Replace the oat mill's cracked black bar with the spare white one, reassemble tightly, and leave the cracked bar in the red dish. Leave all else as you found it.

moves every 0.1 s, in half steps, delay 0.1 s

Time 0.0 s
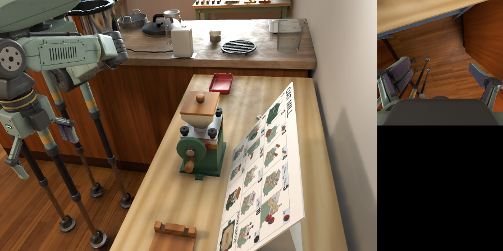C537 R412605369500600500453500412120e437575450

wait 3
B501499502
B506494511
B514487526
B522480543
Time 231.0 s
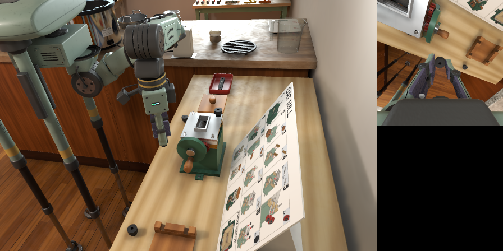C537 R477610394500600500536500407022e478573481

R545492559500398500500
R547504560502398501500
R544512556502406501500
R526522532500444500500
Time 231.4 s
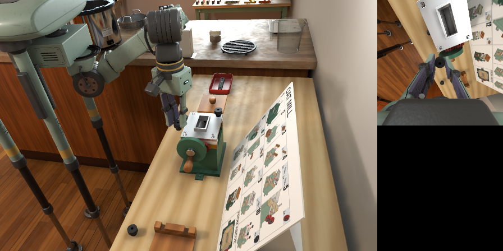C537 R487610407500600500589500454022e478572494

R510526510501480498500
R500518500
hold
R500500500
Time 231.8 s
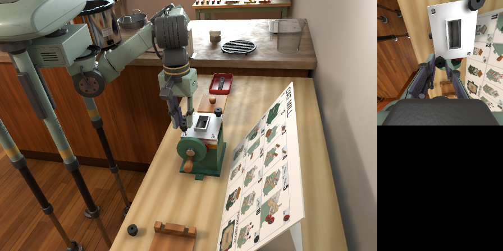C537 R488613408500600500593500463022e478573496

hold
R500502500
R500506500
R501512498
R501516498
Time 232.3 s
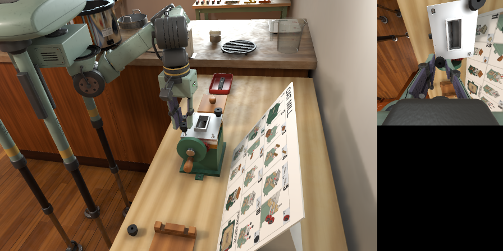C537 R488615408500600500593500462022e479573496

R500516500e501502503
R500510500499500502500e500498504
Re499498502
hold
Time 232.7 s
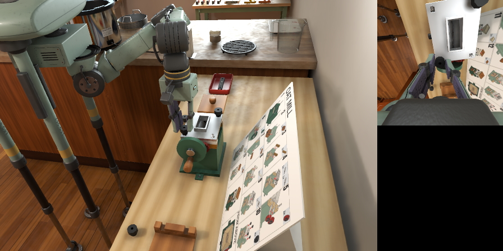C537 R488617408500600500593500462022e479573496

hold
R500502500500548500500
R500502500500596500500
R500502500500616500500e521540491
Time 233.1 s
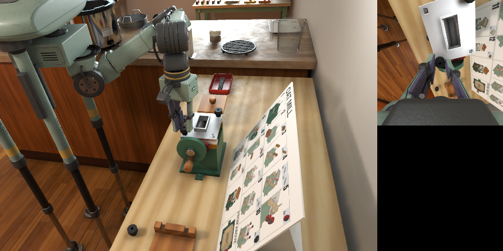C537 R488617408500600500575500434022e481577496

R500502500500618500500
R500502500500618500500e515534490
R500502500500618500500
R502502501500616500500e505512496
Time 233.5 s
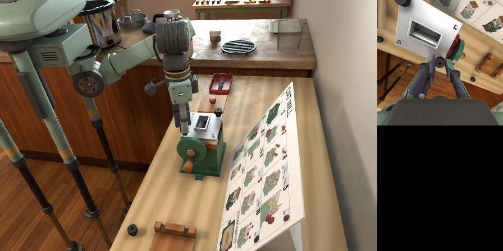C537 R488617408500600500497500400022e484585494

R502502501500616500500e501502498
R502502501500616500500e500500500
R503502499500618500500e500498500
R503502499500618500500e501504498
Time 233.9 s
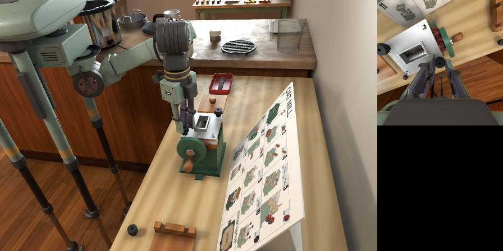C537 R488617408500600500429500429022e484585494

R503502499500618500500e499498497
R503502499500616500500e502506501
R503502499498616499500e500498500
R501502498498618499500e501502498
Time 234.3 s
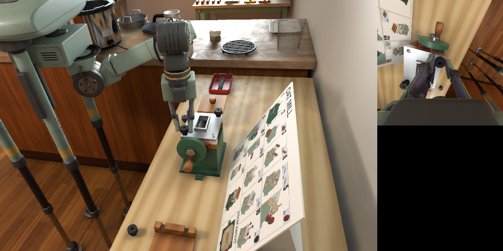C537 R488617408500600500402499520022e484585493

R501502498498616499500e498494504
R501502498498616499500e499498502
R501502498498616499500e499498502
R501502498500616500500e500502500
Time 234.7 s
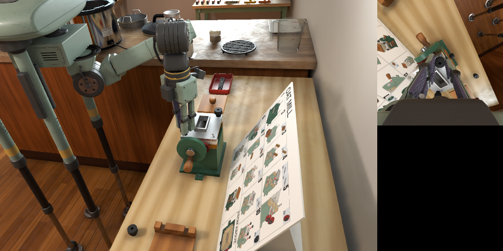C537 R488617408500600500443500582022e484585494

R501502498498616499500e503504499
R501502498498618499500e500498500
R501502498500616500500e502506501
R501502498500616500500e499500502
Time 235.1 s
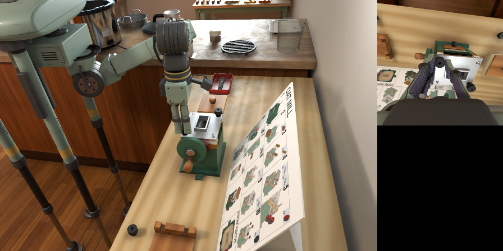C537 R488617408500600500536500593022e484585493

R501502498500618500500e502504501
R501502498500616500500
R501502498499608502510e509528491
R500502500499570502508
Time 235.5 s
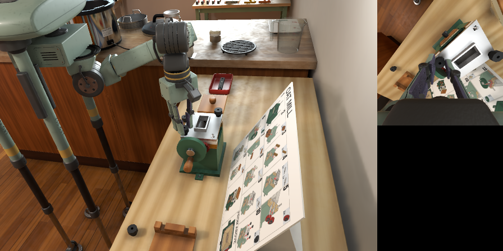C537 R488617408500600500590500543023e485587493

R500500500500524500500
hold
hold
hold
R500500500500452500500
